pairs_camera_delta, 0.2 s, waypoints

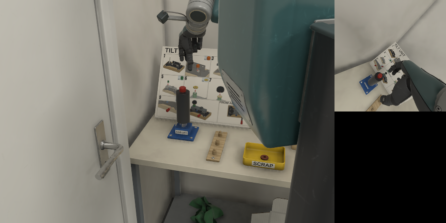R 64 -161 1089, 3 87 49, -16 -48 86, 71, tips 15 4 124, 23 90 126, 6 89 125, -10 40 66, -21 39 60. Base. Camera 666, -4 -89 -46

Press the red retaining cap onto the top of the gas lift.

done
